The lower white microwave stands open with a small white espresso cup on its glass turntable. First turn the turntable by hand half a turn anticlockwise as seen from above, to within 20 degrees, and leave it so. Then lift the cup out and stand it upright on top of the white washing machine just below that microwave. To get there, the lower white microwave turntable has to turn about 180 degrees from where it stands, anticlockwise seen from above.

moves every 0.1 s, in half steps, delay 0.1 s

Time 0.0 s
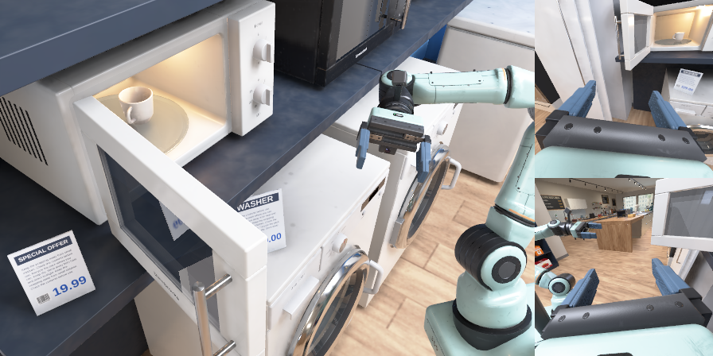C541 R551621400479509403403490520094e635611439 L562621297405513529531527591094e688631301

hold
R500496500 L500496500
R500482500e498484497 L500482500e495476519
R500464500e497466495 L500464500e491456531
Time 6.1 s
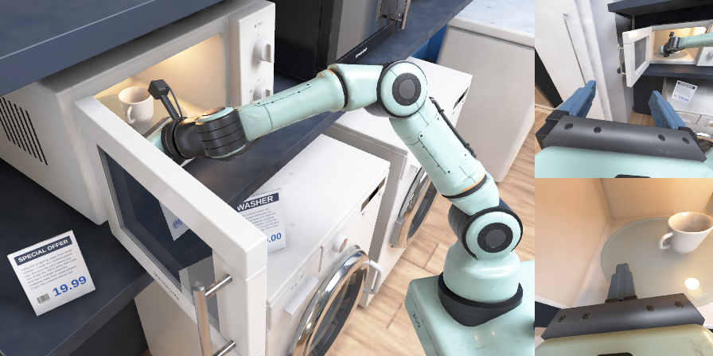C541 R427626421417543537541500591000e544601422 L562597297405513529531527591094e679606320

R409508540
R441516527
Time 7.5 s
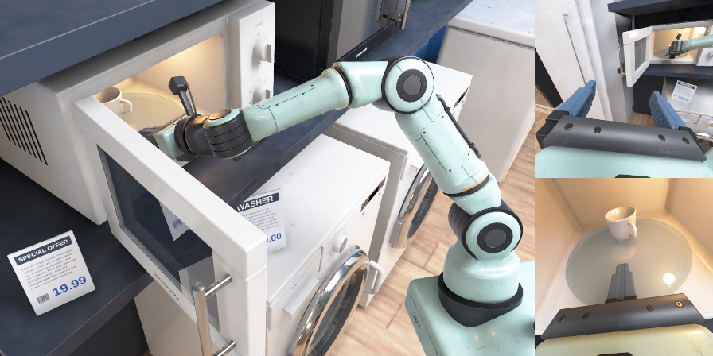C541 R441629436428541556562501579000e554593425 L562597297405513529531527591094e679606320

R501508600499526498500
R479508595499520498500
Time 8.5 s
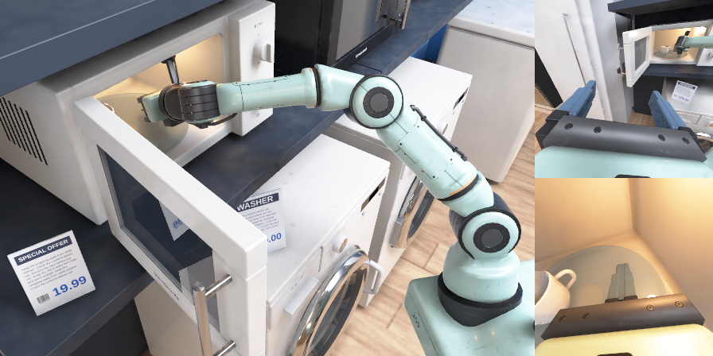C541 R434627461439542567574500567000e545602426 L562597297405513529531527591094e679606320

R523496423503494501540
R510498414504492502500
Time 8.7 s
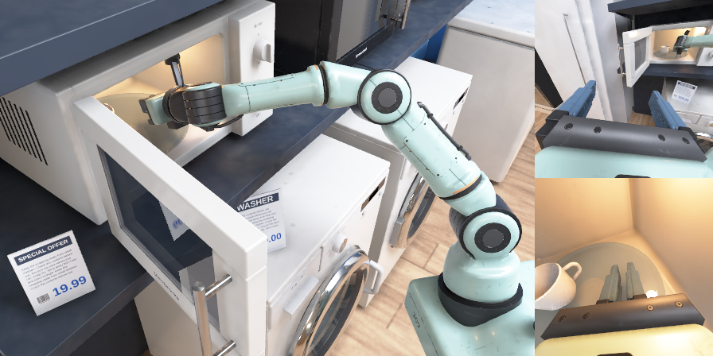C541 R437626454438541567573500568030e548599425 L562597297405513529531527591094e679606320

R498498412502490503522
R482500406503488505500
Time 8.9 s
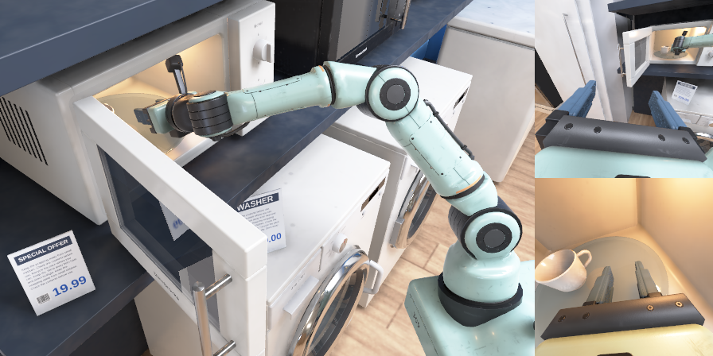C541 R438626447436540566572500570054e548598423 L562597297405513529531527591094e679606320

R469500404506484506523
R459500410506484506500
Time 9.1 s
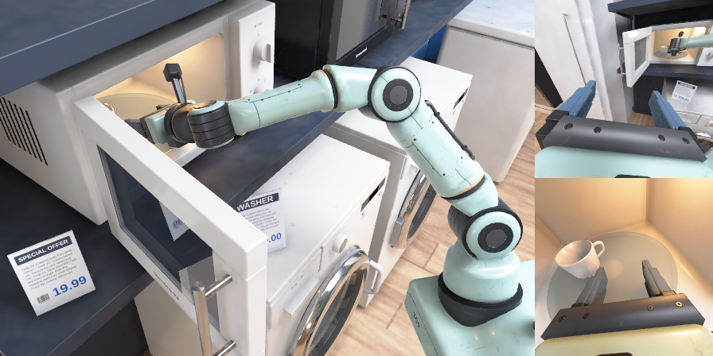C541 R436626438433538563569500573077e547598420 L562597297405513529531527591094e679606320

R455498431506486506506
R457500461
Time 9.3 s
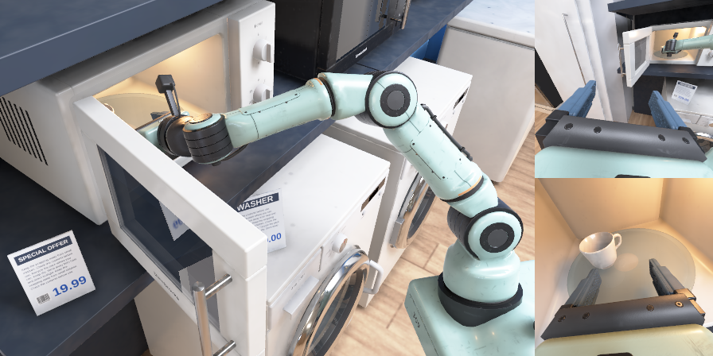C541 R432626430429536561565500576092e544600417 L562597297405513529531527591094e679606320

R464502487501494502500
R477500500
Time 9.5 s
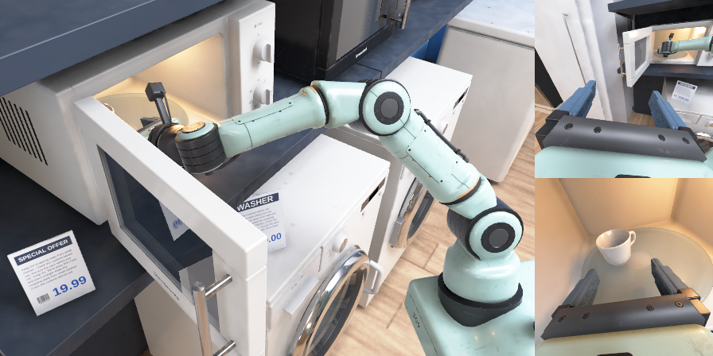C541 R428626427427534559563500577091e541602416 L562597297405513529531527591094e679606320

hold
R497500502
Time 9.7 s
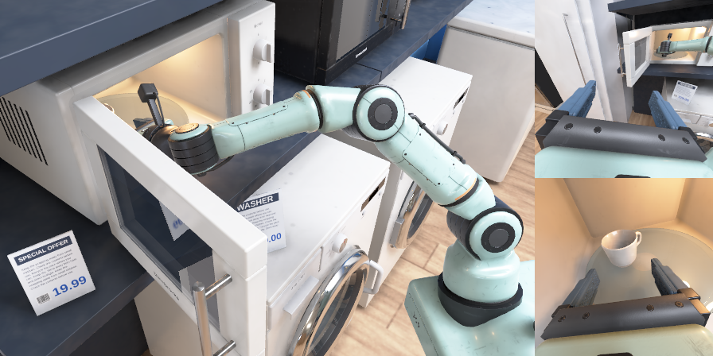C541 R426626427427534558562500578091e541603415 L562597297405513529531527591094e679606320

hold
hold
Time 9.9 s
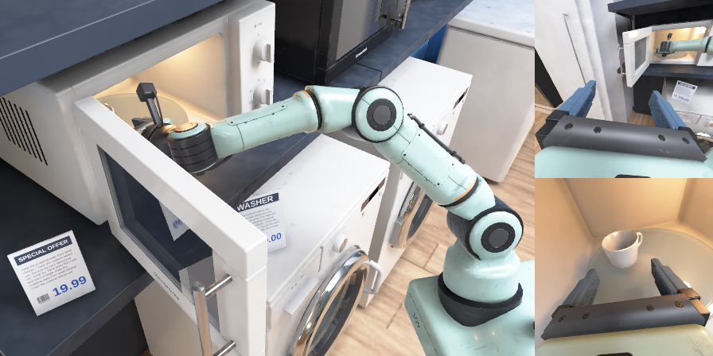C541 R426626427426534558562500578091e541603415 L562597297405513529531527591094e679606320

R483502515
R464502529
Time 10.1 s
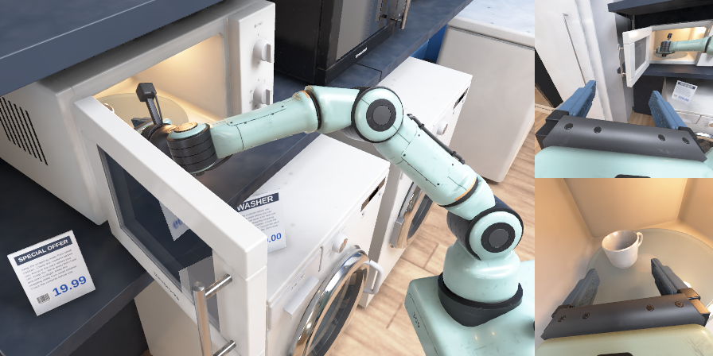C541 R425626428426534558562500578091e540604415 L562597297405513529531527591094e679606320

R451504539500502500500
R451504539
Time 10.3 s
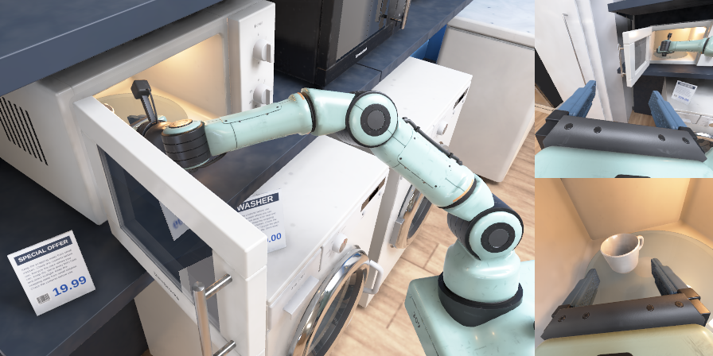C541 R421626431427535559562500578091e537608415 L562597297405513529531527591094e679606320

R458502535
R467498527501500502500
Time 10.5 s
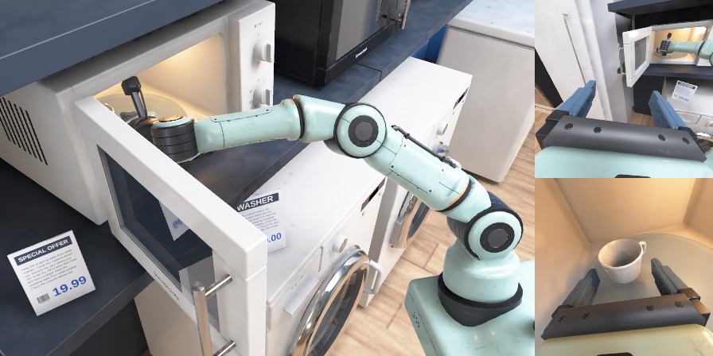C541 R417626435427535559563500578091e533613413 L562597297405513529531527591094e679606320

R480498517
hold
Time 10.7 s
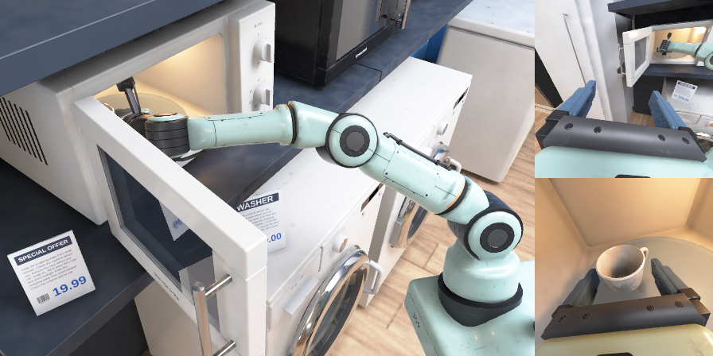C541 R415626437427534559563500578091e531616412 L562597297405513529531527591094e679606320

hold
R499500498500500500460
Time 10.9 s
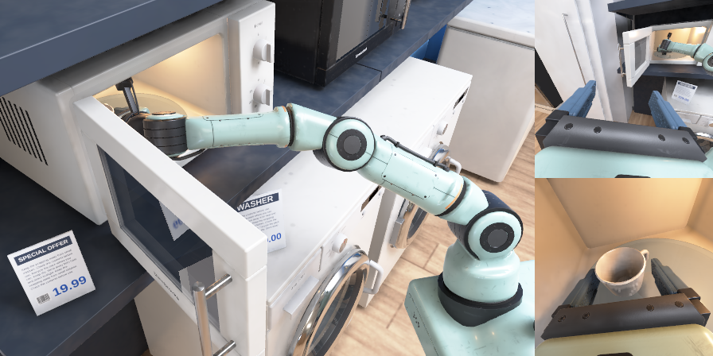C541 R414626437427534559563500578091e531617412 L562597297405513529531527591094e679606320

R499500498500500500460
R499500498500500500460
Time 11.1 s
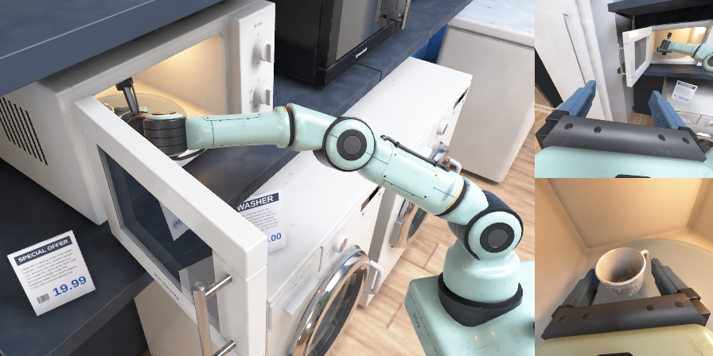C541 R414626437427534559563500578064e531617412 L562597297405513529531527591094e679606320

R500500500500500500460
R500500500500500500490
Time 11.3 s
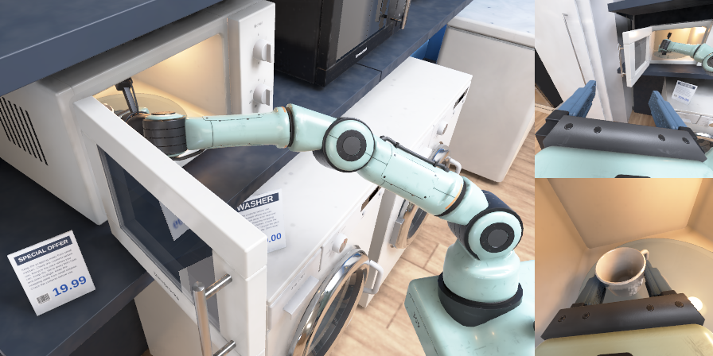C541 R414626437427534559563500578063e531617412 L562597297405513529531527591094e679606320

R500492500500500500490
R500484500500500500490
R500484500
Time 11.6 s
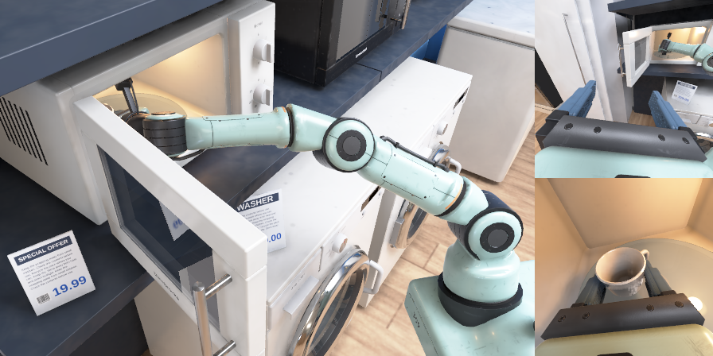C541 R414626437427534559563500578063e530617412 L562597297405513529531527591094e679606320

hold
hold
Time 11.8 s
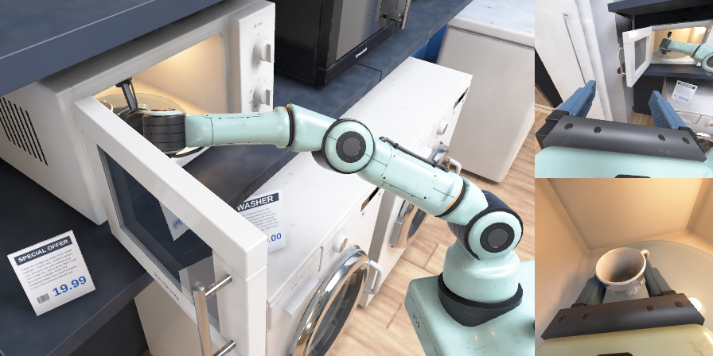C541 R414624437427534559563500578063e530617411 L562597297405513529531527591094e679606320

hold
R503498501
hold
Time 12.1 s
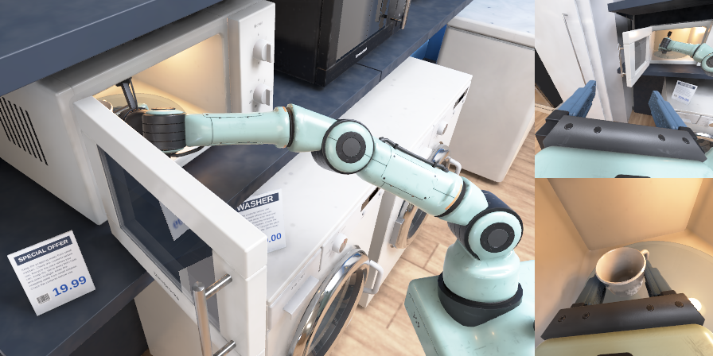C541 R414624437427534559563500578063e530617411 L562597297405513529531527591094e679606320

hold
R500500500
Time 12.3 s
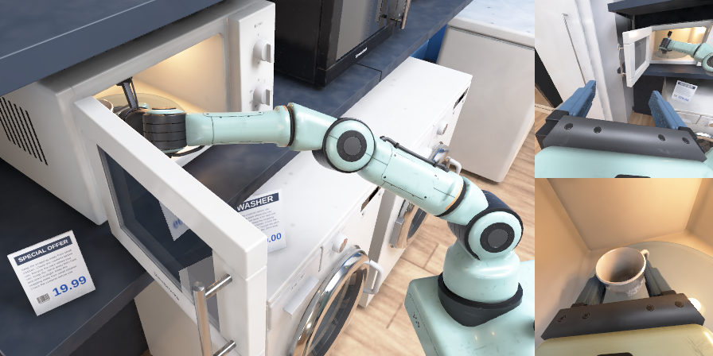C541 R415624437427534559563500578063e531617412 L562597297405513529531527591094e679606320

hold
hold
R519500493500494500500
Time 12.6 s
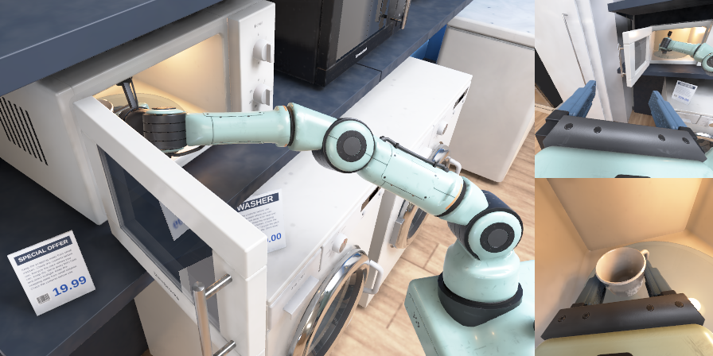C541 R414624437427534559563500578063e531617411 L562597297405513529531527591094e679606320

R540502489500490500500
R567500487500484500500
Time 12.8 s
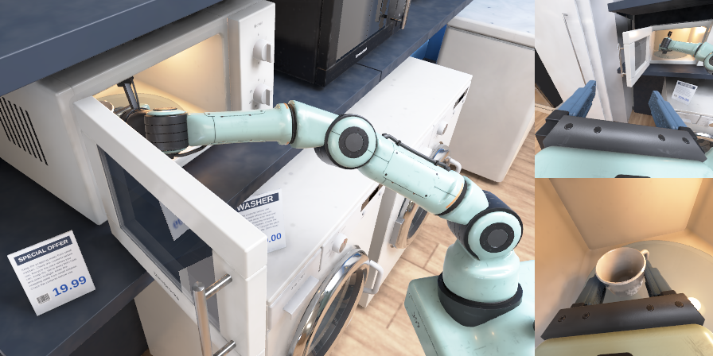C541 R417624436425534557561500580063e535611415 L562597297405513529531527591094e679606320

R580502486500482500500
R589500480500480500500
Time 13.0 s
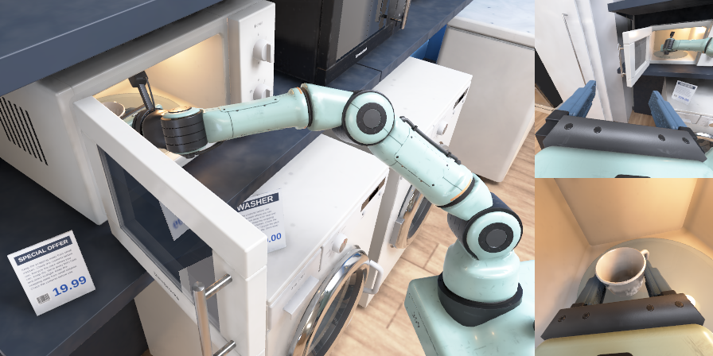C541 R424624435422533553556500583063e543602421 L562597297405513529531527591094e679606320

R592502481499478498500
R596500481499478498500
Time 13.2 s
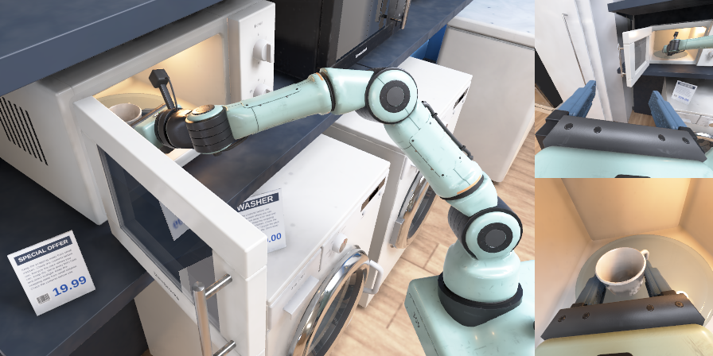C541 R432624433419533548551500586063e552595424 L562597297405513529531527591094e679606320

R599500481499476498500
R603500481499474498500
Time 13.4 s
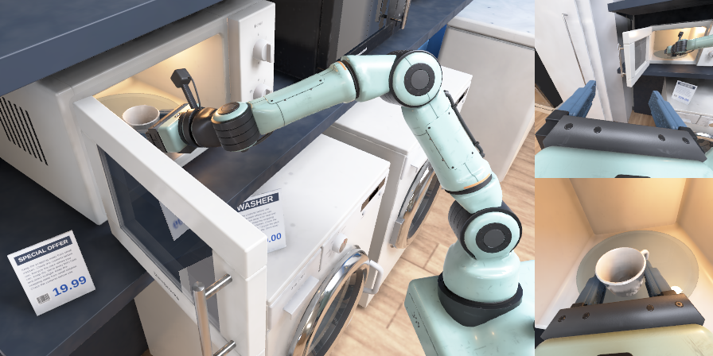C541 R441624431416533542544500590063e561589427 L562597297405513529531527591094e679606320

R606500482500472500500
R613500485502470499500
